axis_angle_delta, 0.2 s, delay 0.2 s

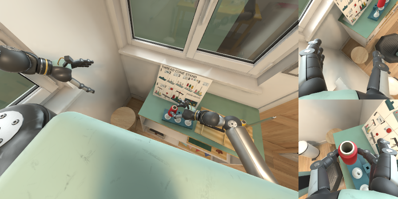R 447 -48 208, 27 75 -60, 94 -35 -1, 40, tips 0 -30 145, 23 78 145, 0 28 146, -23 77 145. L 354 422 463, 56 -36 -75, -80 -49 -36, 126, tips 0 76 145, 23 -74 147, 0 -74 147, -23 -74 147. Base. Camera 116 23 837, 48 16 -86, 32 -95 0

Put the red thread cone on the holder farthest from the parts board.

right position: 0.3 0.5 -0.6; gripper: 2.6; thumb: 0.0 1.4 -0.4; index: 0.0 0.1 -0.1; middle: 0.0 -2.2 -0.7; ring: 0.0 0.0 0.1
left position: 0.0 0.0 0.0; rotation: 0.61 -0.78 0.15 0.1
base: 0.0 0.0 0.0
